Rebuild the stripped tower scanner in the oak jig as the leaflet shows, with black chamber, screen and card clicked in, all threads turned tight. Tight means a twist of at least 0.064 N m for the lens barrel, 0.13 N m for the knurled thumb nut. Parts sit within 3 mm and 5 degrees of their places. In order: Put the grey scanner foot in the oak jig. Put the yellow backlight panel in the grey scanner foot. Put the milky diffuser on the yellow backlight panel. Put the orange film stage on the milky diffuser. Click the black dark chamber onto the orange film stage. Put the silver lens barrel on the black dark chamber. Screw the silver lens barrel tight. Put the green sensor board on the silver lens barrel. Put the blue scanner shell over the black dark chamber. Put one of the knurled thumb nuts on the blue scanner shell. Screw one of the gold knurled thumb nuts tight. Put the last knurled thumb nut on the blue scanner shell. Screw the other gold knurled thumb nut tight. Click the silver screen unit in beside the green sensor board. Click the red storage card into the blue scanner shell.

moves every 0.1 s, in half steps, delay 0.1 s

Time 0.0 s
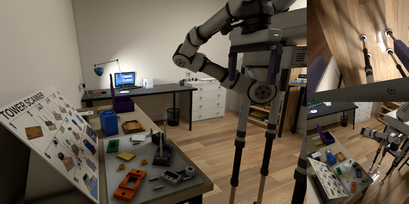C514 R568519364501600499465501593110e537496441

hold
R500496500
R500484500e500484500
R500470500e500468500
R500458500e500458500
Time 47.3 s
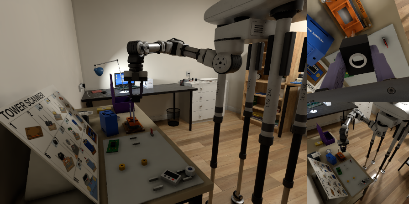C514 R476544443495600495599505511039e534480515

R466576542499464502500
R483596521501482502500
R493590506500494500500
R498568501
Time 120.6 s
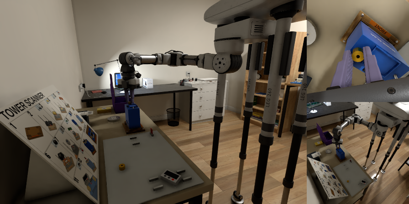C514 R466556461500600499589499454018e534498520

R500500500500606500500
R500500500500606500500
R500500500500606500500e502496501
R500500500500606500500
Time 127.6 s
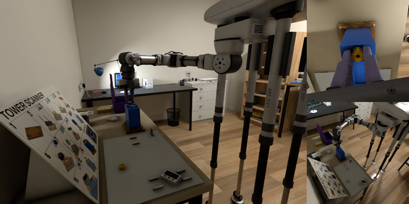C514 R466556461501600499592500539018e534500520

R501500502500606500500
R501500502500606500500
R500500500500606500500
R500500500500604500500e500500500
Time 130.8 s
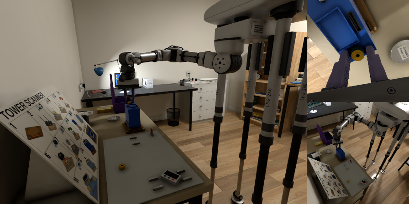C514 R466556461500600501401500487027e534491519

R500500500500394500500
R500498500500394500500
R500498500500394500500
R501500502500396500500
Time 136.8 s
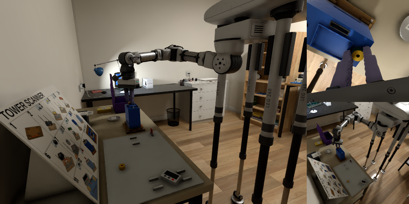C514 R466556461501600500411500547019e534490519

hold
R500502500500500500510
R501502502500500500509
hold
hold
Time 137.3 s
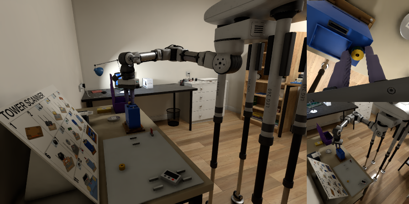C514 R466556461501600501412500547029e534490519

R499500498500492500500
R499500498500456500500
R499498498500416500500
R500498500500398500500
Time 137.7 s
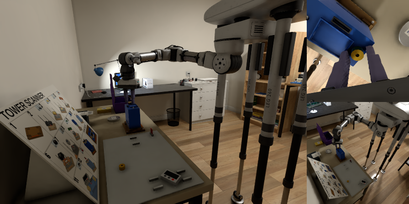C514 R466556461501600501404500526028e534490519

R500500500500394500500
R501500502500394500500
R501500502500394500500
R500500500500394500500
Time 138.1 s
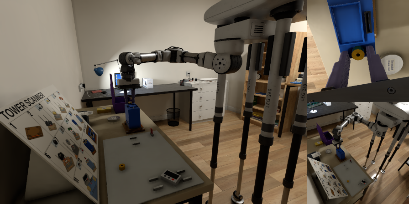C514 R466556461500600501413500450028e534492519

R500498500500394500500
R500498500501396502500
R501500502500396500500
R501502502500394500500
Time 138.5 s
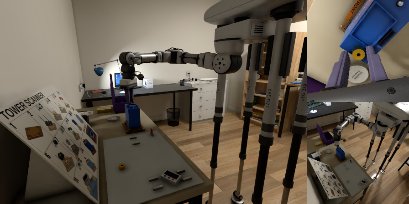C514 R466556461499600500484500401028e535495520

R500502500500394500500
R500500500500394500500e498516501
R500498500500394500500
R500500500498394501500
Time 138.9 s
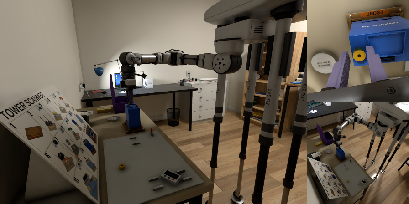C514 R466556461499600500551500414028e535497520

R500500500500394500500
R500500500500396500500
R500500500500396500500
R498500501500394500500
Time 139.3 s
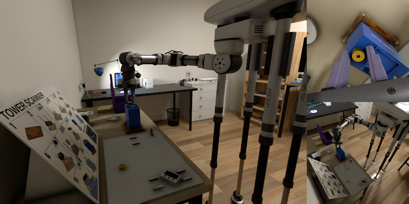C514 R466556461500600499597500475028e535499520

R498500501500394500500
R500500500500394500500
R500500500500394500500
R500500500500394500500
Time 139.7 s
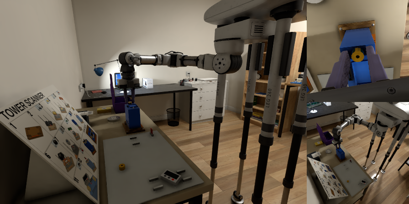C514 R466556461501600499586500551028e534500520

R500500500500394500500
R499500498500394500500
R499500498500402500500
R500500500500440500500
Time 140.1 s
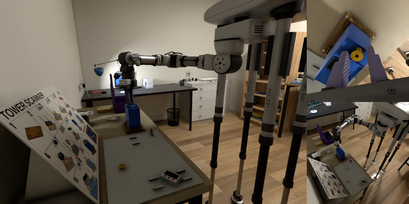C514 R466556461501600500524500597028e534501520

R500500500500478500500
hold
hold
R500500500500500500472
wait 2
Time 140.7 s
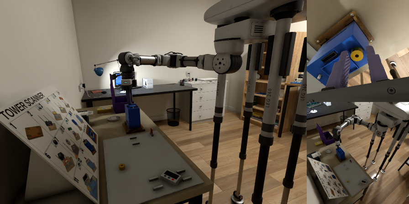C514 R466556461501600500506500600028e534501520

hold
hold
hold
R501502502500508500500
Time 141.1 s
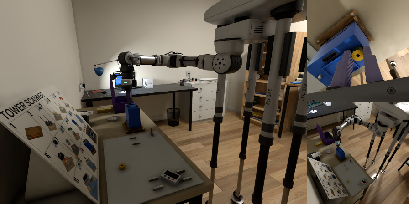C514 R466556461501600500506500600019e534501520

R501502502500544500500
R501502502500584500500e500504500
R501502502500602500500
R501502502500606500500
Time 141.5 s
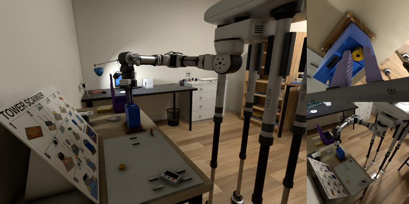C514 R466556461501600499546500589019e534501520

R501502502500606500500
R501502502500606500500
R501502502500606500500
R499502502500606500500e500500500
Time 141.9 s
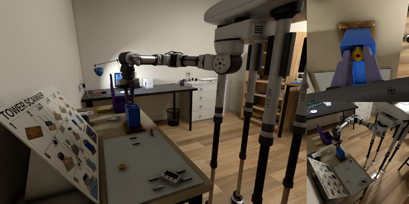C514 R466556461501600499595500530019e534499520

R499502502500606500500
R501502502501606502500
R501502502502606501500
R499502502502606499500
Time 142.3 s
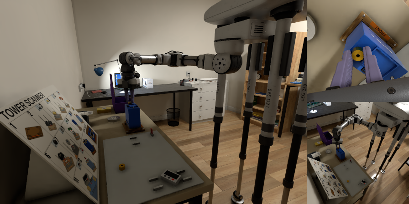C514 R466556461500600498593499462019e535499521

R499502502500606500500
R499502502502606501500e500498500
R501502502502606501500
R501502502502606499500
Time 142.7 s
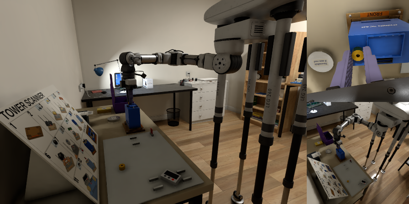C514 R466556461499600499529499404019e535497520

R499502502502606499500
R499502502502606499500
R501502502502606499500
R501502502502606499500
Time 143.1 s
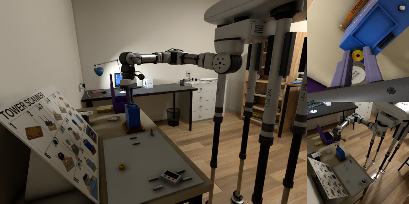C514 R466556461499600500461499408019e535495520

R499502502502606499500
R499502502502606499500
R501502502502606499500e497494497
R500502500500606500500
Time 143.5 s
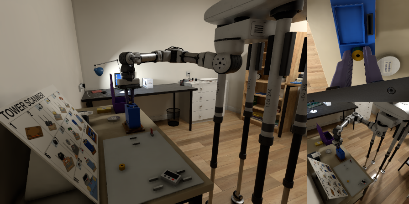C514 R466556461500600501404500472019e534492519

R500502500500606500500
R500502500500598500500
R498502501500564500500
R498502501500526500500
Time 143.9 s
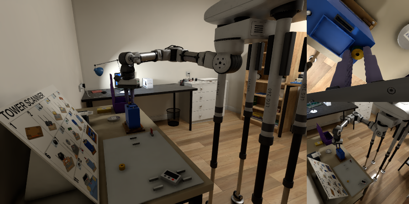C514 R466556461501600501409500542019e534490519

hold
R498502501500502500500
hold
hold
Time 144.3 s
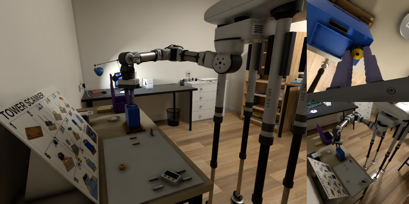C514 R466556461501600501412500547019e534490519

R498502501500500500515
hold
hold
hold
R499500498
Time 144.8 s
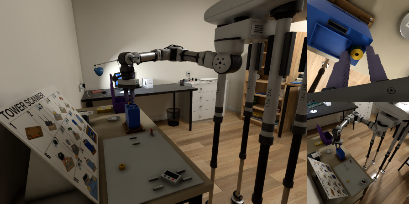C514 R466556461501600501412501547033e534490519

hold
R501486496498496501500
R502466491498492501500
R502464475501480502500
